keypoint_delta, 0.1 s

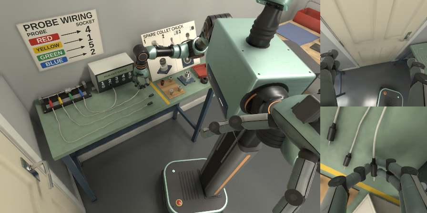R -64 827 870, 0 100 0, -93 0 37, 7, tips 0 -12 144, 12 12 146, -12 13 146. L 123 269 112, -68 68 -27, -34 3 94, 126, tips 0 75 145, 12 -74 147, -12 -74 147. Base. Camera 883, 5 76 65, 100 -6 0

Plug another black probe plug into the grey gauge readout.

R492496505494499507505499493t500516493i500486494m500488495 L500500500 B500500500
